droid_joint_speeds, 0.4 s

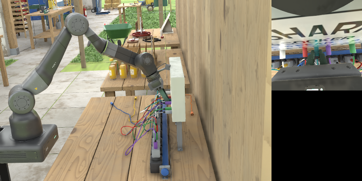R joints -22 49 69 -16 38 33, 734 168 198, 44 0 -90, 0 -100 0, 15. Torso joints 503. Base. Camera 743 -1509 794, -9 95 -31, 100 7 -7

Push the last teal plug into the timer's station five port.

[0.00, -0.01, 0.02, -0.01, -0.01, 0.01, 0.75, 0.000, 0.000, 0.000, 0.000]
